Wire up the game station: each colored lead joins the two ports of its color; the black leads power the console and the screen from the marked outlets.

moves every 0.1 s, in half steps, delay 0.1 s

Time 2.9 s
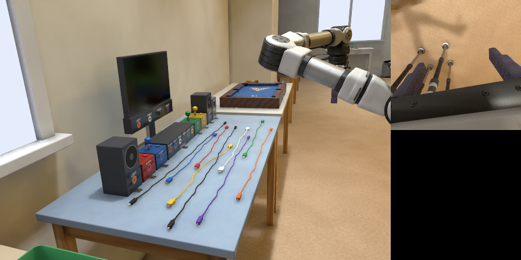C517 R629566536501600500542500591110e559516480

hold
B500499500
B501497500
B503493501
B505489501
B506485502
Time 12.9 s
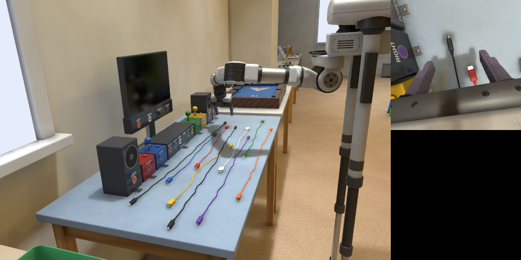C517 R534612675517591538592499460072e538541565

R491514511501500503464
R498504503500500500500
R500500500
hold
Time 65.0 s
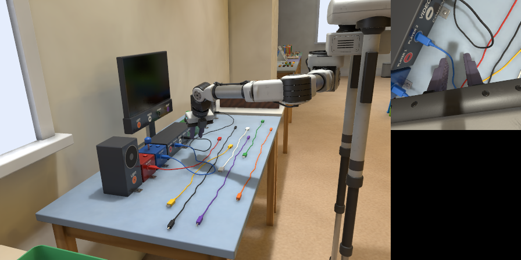C517 R496606566484591539593500536028e576545488

R557500591501540498500e469502524
R557504591501538498500
R557512591500538500500
R556514590500538500500e458512538
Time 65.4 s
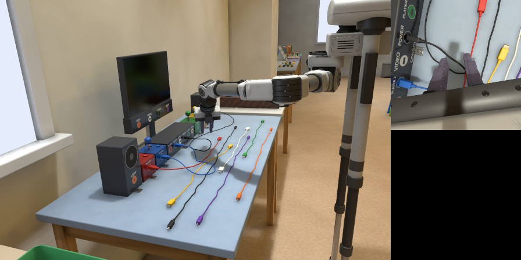C517 R508607585496591542600500509028e569546493

R551524582500536500500e457516540
R542532570500532500500e462516540
R533534553500526500500
R523526535501518498500
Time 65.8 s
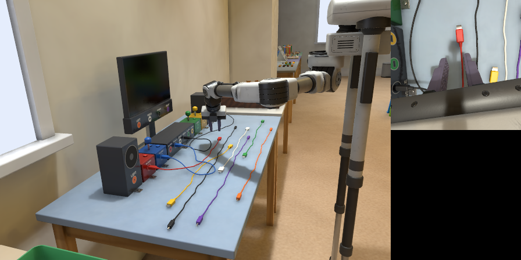C517 R518611602507591541599500483028e561549501

R513516517501510498500
R503508507
hold
hold
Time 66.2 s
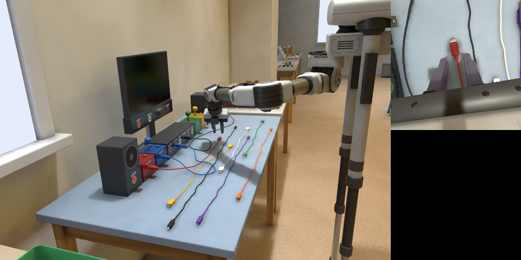C517 R522615607511591541597500474028e558552504

hold
R502514508
R504530516
R504542521
R505542519500498500500e490518517
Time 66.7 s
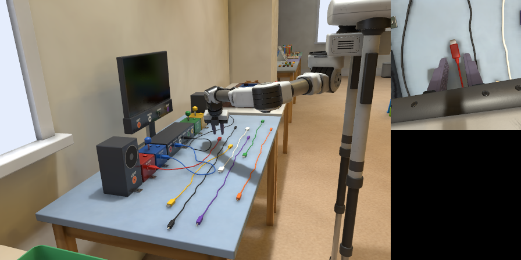C517 R522618608511591541597500474028e557554505

R504534516e492512514
R503526514e493510512
R500516507e496508507
hold
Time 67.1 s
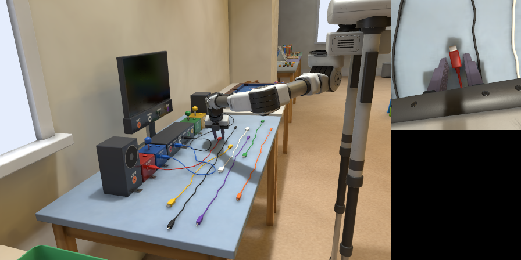C517 R523626612511591541597500475028e555557508

hold
R501500498499500502472
hold
R500500500500500500500
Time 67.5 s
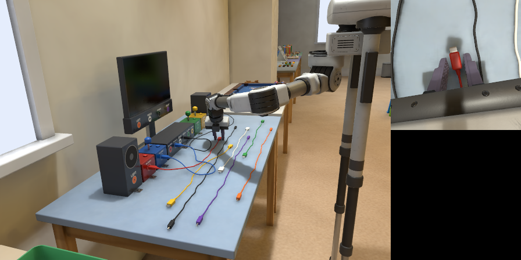C517 R523626612510591541597500475028e555557508

hold
hold
hold
R500496500
R498484496500498500500
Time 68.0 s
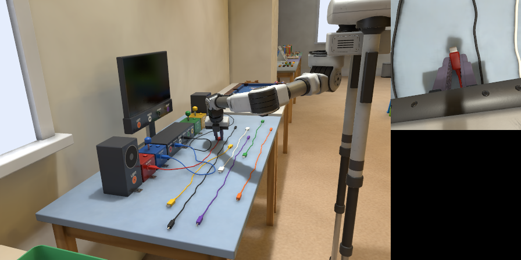C517 R523626612510591541597500475016e555557508

R495468492500494500500
R490454485500484500500
R484448476500472500500e517466475
R474450461500464500500e526462464
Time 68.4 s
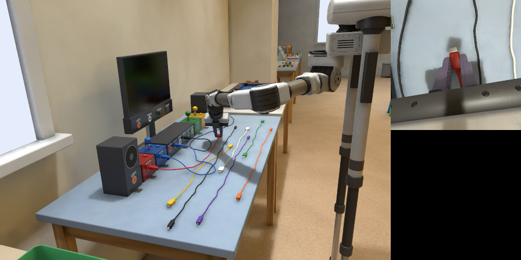C517 R522621610508591541598500481016e556554507

R467456447500462500500e534466460
R463470438500460500500e535476461
R459476433500460500500e537476462
R458488430500458500500e539478463
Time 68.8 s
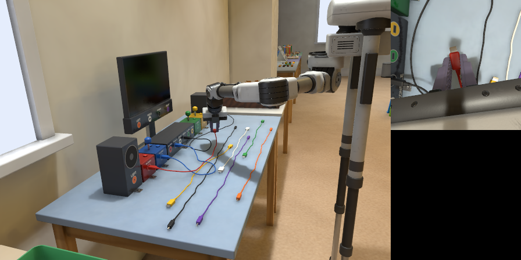C517 R515612600497591542600500507016e563548499

R458496430500458500500e537484466
R458498430500460500500e535486470
R458498430500460500500
R459502429500458500500
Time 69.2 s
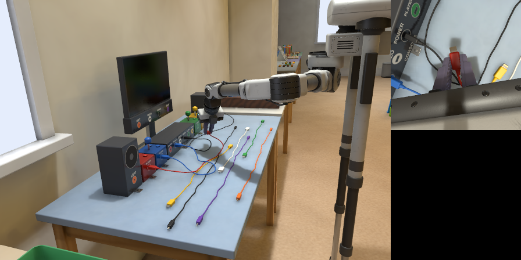C517 R507610586485591539593500536016e570544492

R457500427499458502500
R459500429499460502500e524484484
R458500430500460500500e515486490
R455504431500458500500e511490493
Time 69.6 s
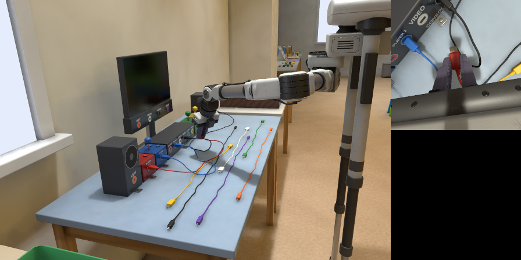C517 R498610571473591533578500562016e576542488

R453508434500458500500e508494495
R448512438500460500500e500500500
R444516445500460500500e488500509
R447526463500464500500
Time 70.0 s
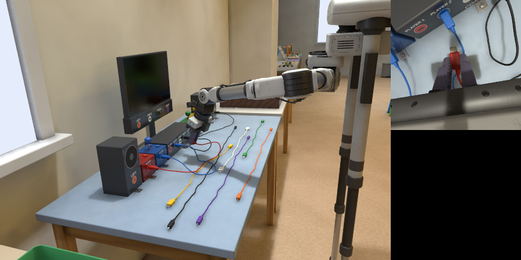C517 R488611557465591524557500582016e577541487

R453532481499468502500
R465528495499476502500
R477520503500484500500
R491510504500492500500
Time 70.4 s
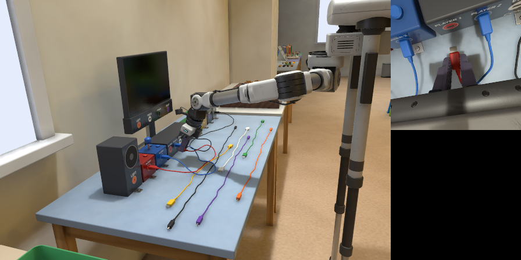C517 R479617552461591515536500593016e572543491

hold
R500500500
hold
R497498501
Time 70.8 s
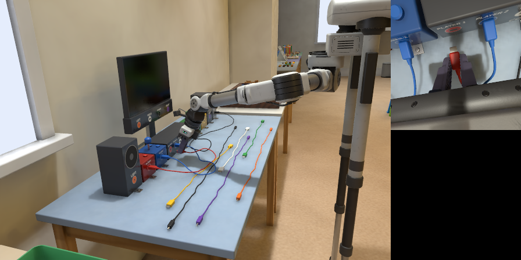C517 R477618553460591514533500594016e571544492

R489496510
R480494518
R476496520
R476496513
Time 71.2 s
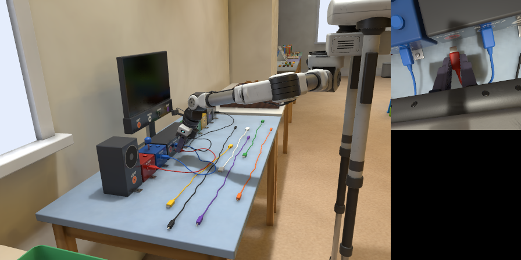C517 R475618555460591514533500594016e569544493

R480498509
R482498506
R482498506501500503500e489500510
R480498506e488496512
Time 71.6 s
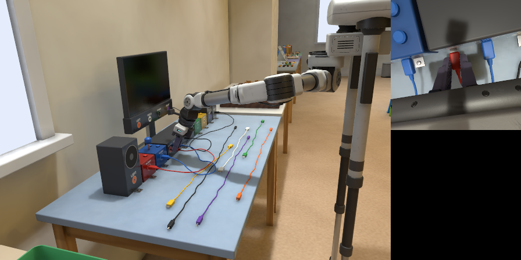C517 R471618556461591514533500594016e565545496

R474498508501500505500
R470498510502500508500
hold
hold
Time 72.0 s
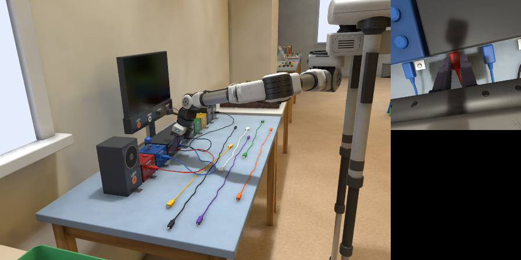C517 R470618557461591514533500594016e564545498

R484498504501500505500
R492498502
R497498501501500503500
R503498499
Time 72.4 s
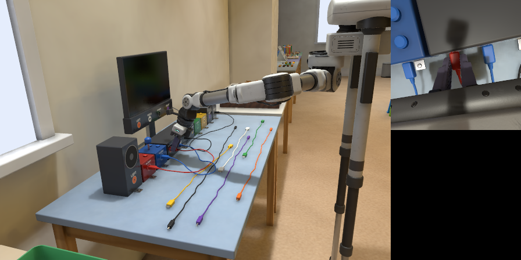C517 R470618557460591514533500594016e564545498

R503498499
hold
hold
R503498499500500500512
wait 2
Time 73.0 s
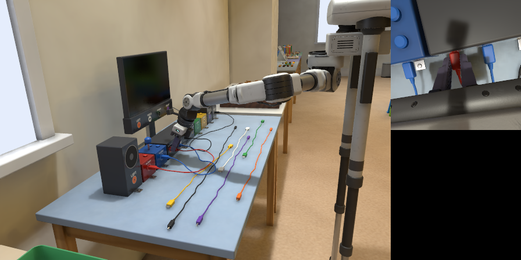C517 R470618557460591514533500594016e564545497

hold
hold
hold
R505492499
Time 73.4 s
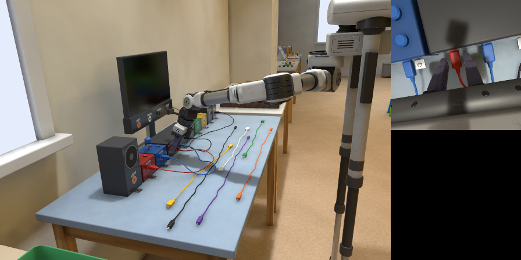C517 R470617557460591514533500594028e565545497

R516478496
R531466503500506500493
R547460519500516500500e522472483
R560464543500528500500e521472485
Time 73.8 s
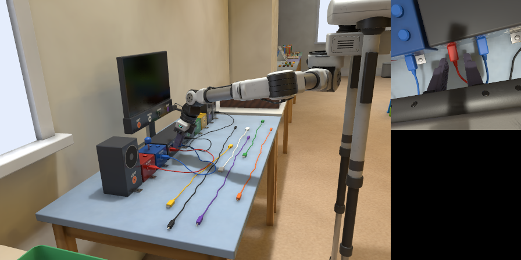C517 R475612557460591515535500594028e567542495

R567472566500536500500e516482489
R571484580501540498500e503492499
R568494588499540497500e495496504
R566496591500540500500e486500512
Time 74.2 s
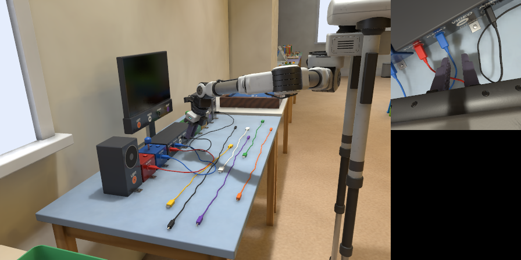C517 R488607571465591524558500582021e570538493

R566500591500540500500e481506516
R565500590501540498500e480504518
R565500590501540498500e474506524
R566498591500540500500e471504529
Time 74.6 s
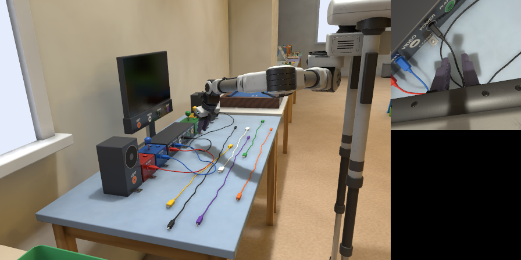C517 R502607590474591533579500562021e567538496

R566498591500540500500e466508533
R565500590500540500500e464512537
R565498590501540498500e461508544
R566500591501540498500e460506551
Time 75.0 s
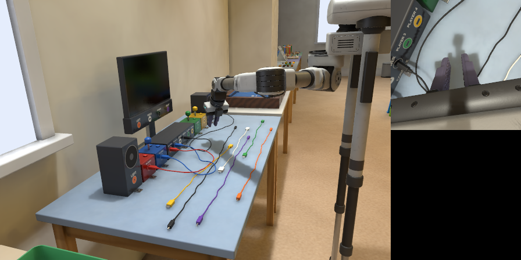C517 R515607609484591539593501537021e560540503

R566498591500540500500e459506557
R565500590500540500500e458506561
R565502590500540500500e458512570
R565508590500540500500e459514576
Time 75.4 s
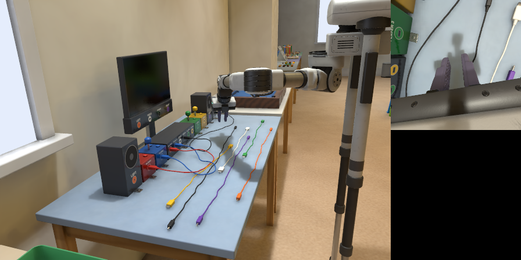C517 R529606628496591542600500509021e551541514

R566514589500540500500e461522579
R559522580500536500500e467522578
R549530569501532498500e474524571
R538534553501526498500
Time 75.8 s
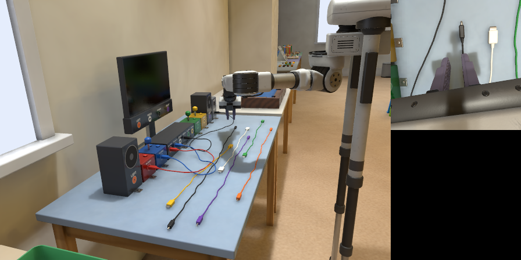C517 R542610645508591541598500481021e543545530

R525528536502520501500
R514518520502512501500
hold
R500502500
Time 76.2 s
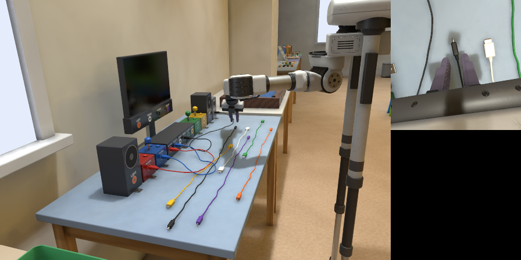C517 R546615652513591540595500469021e541549539

hold
hold
R502516508
R504532516500498500500
R505542522
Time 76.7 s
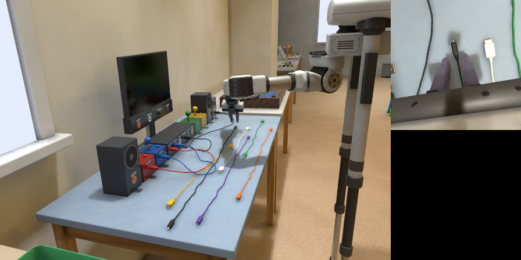C517 R547616653513591540595500469021e540550540

R505542519500498500500e496518526
R504536516e496512521
R503526514
R503516507
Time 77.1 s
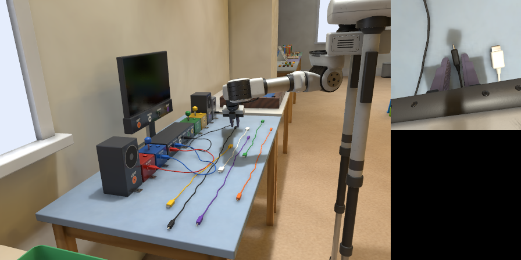C517 R548624657512591541595500470021e540554545

hold
hold
R500500500500500500479
hold
hold
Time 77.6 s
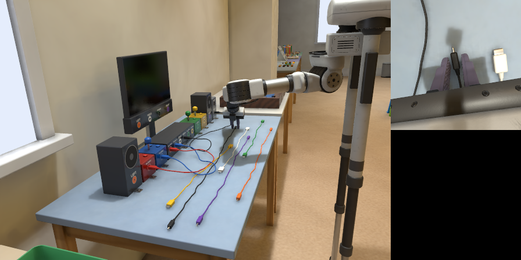C517 R548626658513591541595500470021e539555546

hold
hold
hold
R500498500
R499484502500498500500
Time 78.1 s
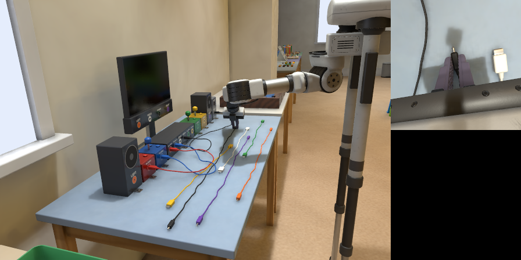C517 R548626658513591541595500470011e539555546

R497470505500494500500
R498460508500484500500
R500458512500476500500
R498452520500468500500
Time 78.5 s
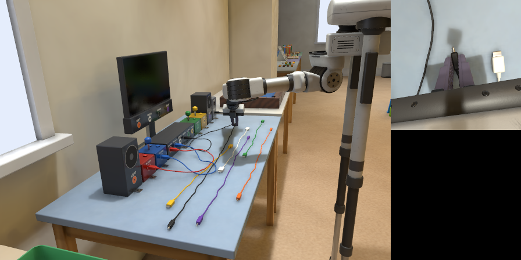C517 R547621658510591541597500475011e539552546

R496448526500464500500e497454524
R495450535500462500500
R494456541500462500500
R493464547500460500500
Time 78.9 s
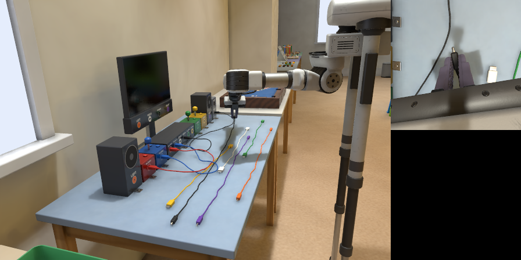C517 R547611663500591542600500500011e539544550

R494468552500460500500
R495474555500460500500
R494480557500462500500e503480569
R493486559502462501500e506482571
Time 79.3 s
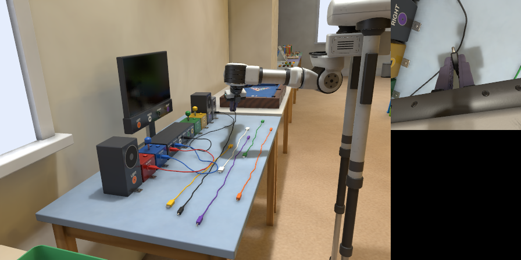C517 R545604674488591540596500528011e539539562

R493488559502460501500e510484576
R494492560500460500500e513492578
R493492561500462500500e517492580
R493494559500462500500
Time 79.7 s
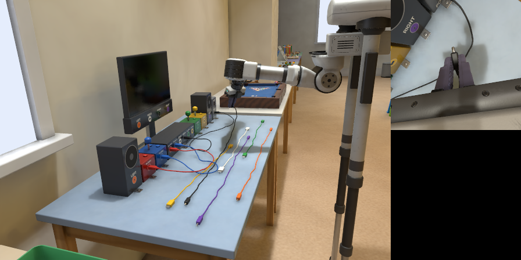C517 R544602686477591535584500554011e540536578

R490494559502460501500
R488496558502460501500
R485498559500462500500
R482502557500462500500
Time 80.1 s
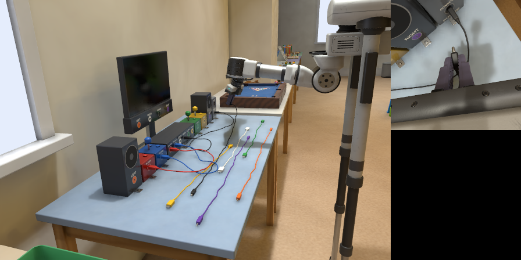C517 R542601698468591528566500575011e545537594

R477506554500462500500e539506575
R472510542502466501500
R471512529502472501500
R475514515502478501500
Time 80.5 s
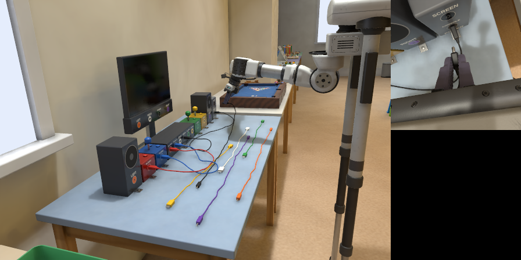C517 R537602709462591518544500590011e553538609

R482510510500486500500
R491504504500492500500
hold
hold
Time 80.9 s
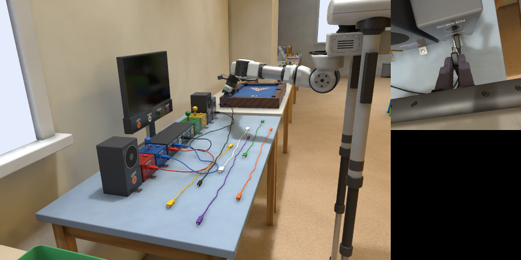C517 R533604712460591514533500594011e555541614

hold
R490498508
R481498516
R475498518
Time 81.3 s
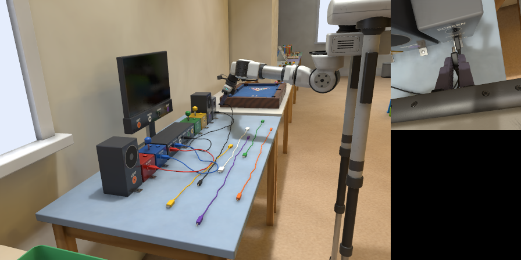C517 R532604712460591514533500594011e556541614

R476500516
R479500511
R483500509
R486498508
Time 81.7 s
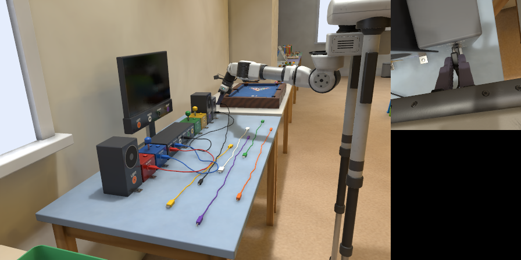C517 R527604715460591514533500594011e558543618

R485498505502500501500
R481500507502500504500
R476500509
R475500511501500505500
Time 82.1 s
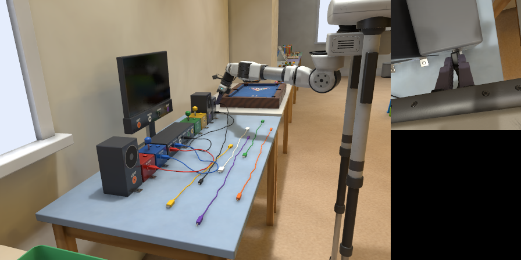C517 R525604716460591513532500595011e559544619

R476500509
R475500511
R476500509506500506500
R481500507507500504500e496490495
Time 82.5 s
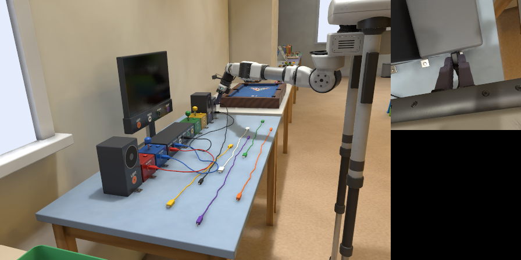C517 R525604716460591512533502595011e560544620

R488500504505500503500e496488495
R496500502503500502500e496494495
R500500500502500501500
R500500500
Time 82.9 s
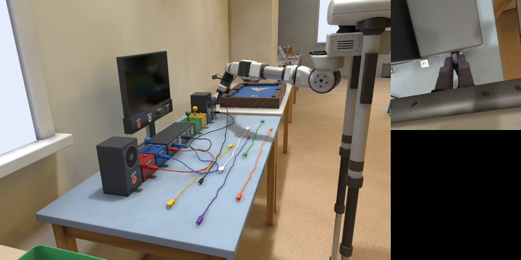C517 R525604716460591513532500595011e560542619

hold
hold
R500500500500500500512
hold
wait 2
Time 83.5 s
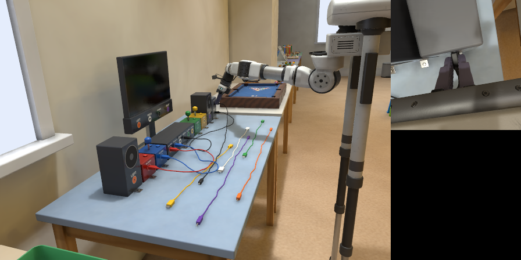C517 R525604716460591514533500595013e559543619

hold
hold
R505492499
R514478492
R521466477500496500500
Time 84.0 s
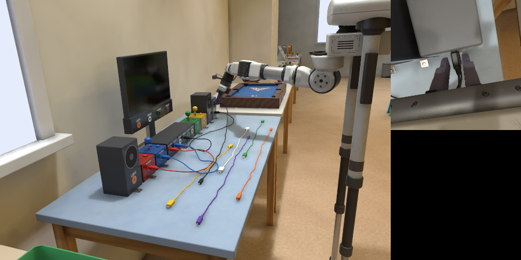C517 R525603716460591514533500595023e559542619

R520462451500490500497
R514468427500484500500
R502480403500480500500e454470421
R494492391498478499500e457470413
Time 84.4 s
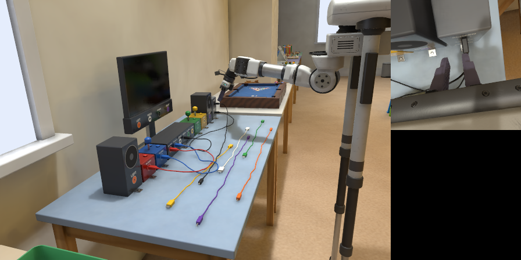C517 R529596707459590512527500596021e554537611

R487500387498476499500e461478413
R484506387499476497500e466486414
R482508386499476497500e469488411
R481508385498476499500e476488413
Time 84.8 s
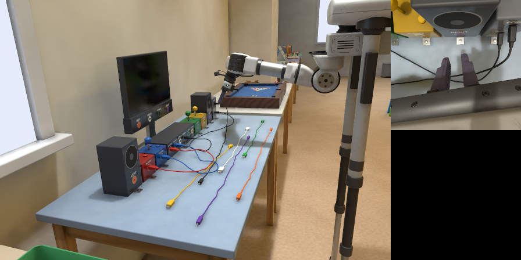C517 R527595685458590505511500599020e545532593

R482508386498474499500e481488411
R482510386498474499500e486490412
R482508386500476500500e489490409
R482508386500476500500e494492410
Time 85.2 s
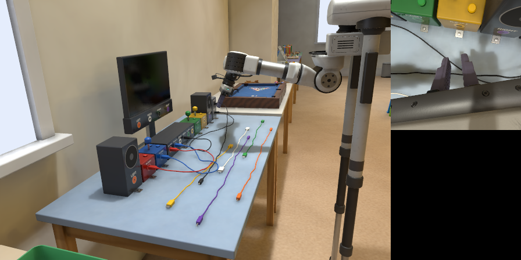C517 R524597661458591497493500600020e541530574

R482508386498476499500e500490411
R481508388498476499500e504492412
R481506388498476499500e509494412
R483506389500476500500e513494412
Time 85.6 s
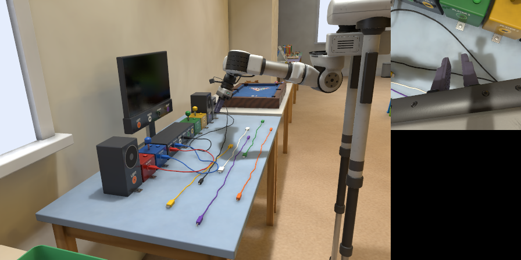C517 R520599638459591491477500597020e541528555

R484508387500476500500e518494413
R484508387498476499500e522494413
R481508388498476499500e526496418
R481508388498476499500e532496416
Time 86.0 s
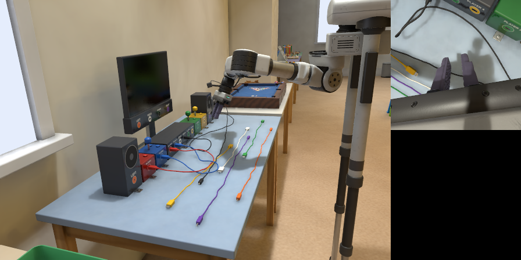C517 R517600615461591484461500592020e544527537

R481506388500476500500e536496417
R484506387500478500500e540496422
R483506389500478500500e544496424
R483508389500476500500e545498429
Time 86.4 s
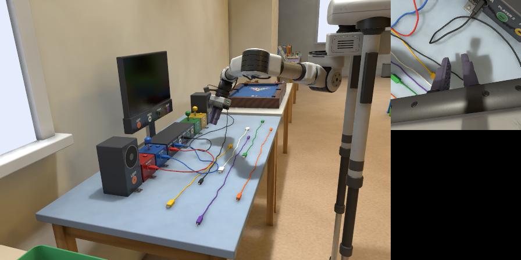C517 R513601591464591477446500584020e552526519

R483506389500476500500e549500431
R484506387498476499500e549500438
R484506387498476499500e550496444
R483506389500476500500e550498448
